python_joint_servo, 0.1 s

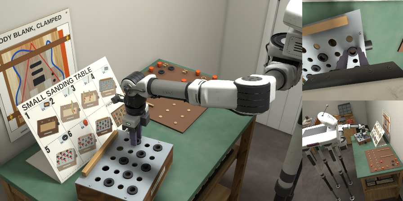R joints -96 105 101 99 77 77 -11, 590 390 960, 0 1 -100, 20 -98 -1, 30. Torso joints 687. Base. Camera 19 1117 1758, 47 -68 -57, -82 -57 0
arm.servo_j([-1.679, 1.833, 1.760, 1.722, 1.340, 1.350, -0.199])
arm.gripper.move(0.030)
torso.move(0.687)
base.move(0.000, 0.000, 0.000)

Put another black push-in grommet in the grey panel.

arm.gripper.move(0.045)
